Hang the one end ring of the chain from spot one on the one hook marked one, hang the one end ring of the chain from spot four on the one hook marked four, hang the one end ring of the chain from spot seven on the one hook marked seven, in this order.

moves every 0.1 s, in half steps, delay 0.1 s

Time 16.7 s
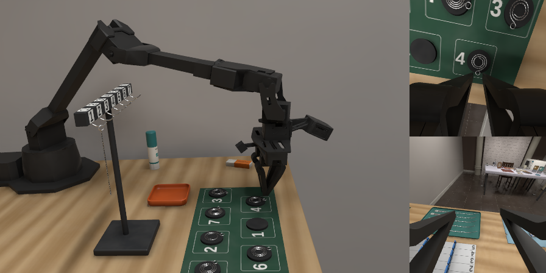C518 R448513235595530497500489401066 L528589421496600500502500600014

L508500503
L508500503499500496500
hold
hold
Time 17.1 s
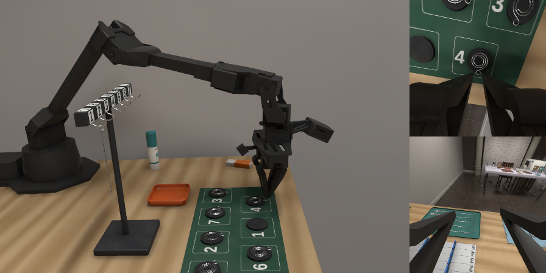C518 R448513235595530497500489401066 L528590421498600500502500600014

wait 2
L507490502
L511488501499498496500
L511490501
L511490501
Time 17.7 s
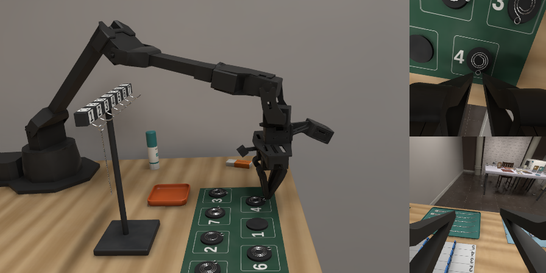C518 R448513235595530497500489401066 L528591421497600500502500600014

L511490501499498496500
hold
L510490502
hold
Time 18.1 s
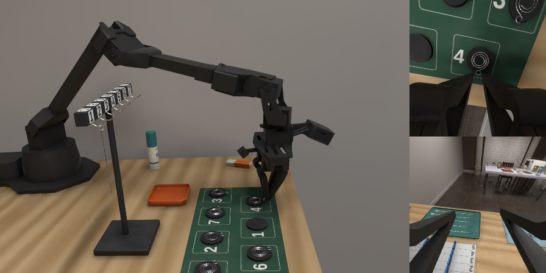C518 R448513235595530497500489401066 L529591421497600500502500600014

hold
L507488499500500497500
L503490497500502500500
L502490496
L502488496500504500500
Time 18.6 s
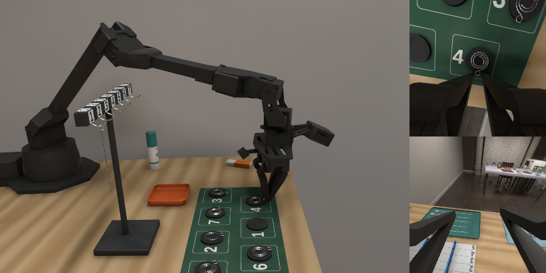C518 R448513235595530497500489401066 L528592421497600501502500600014

hold
hold
hold
L503492497499500499486
L503494497
